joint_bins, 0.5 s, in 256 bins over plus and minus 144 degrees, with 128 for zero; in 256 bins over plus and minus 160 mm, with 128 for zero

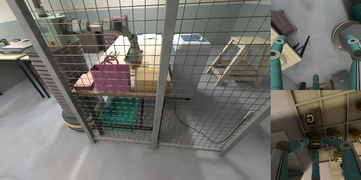R joints 66 96 -98 84 -103 69 6, 261 -670 37, 0 0 -100, -78 62 0, 36, tips 0 -26 146, 23 13 146, -22 12 147. L joints 91 -15 75 97 -45 -132 56, 468 413 270, 0 0 -100, 0 -100 0, 142, tips 0 82 147, 71 -41 147, -71 -41 147. Torso joints 355. Base. Camera -905 -906 579, 76 16 -63, 17 -98 -5

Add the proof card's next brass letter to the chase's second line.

128 128 128 128 128 127 128 56 128 130 128 125 126 128 131 126 128 128 128 128 128 128 128 128 255 128 128 128 128 128 128 128 128 128 128 128 128 128
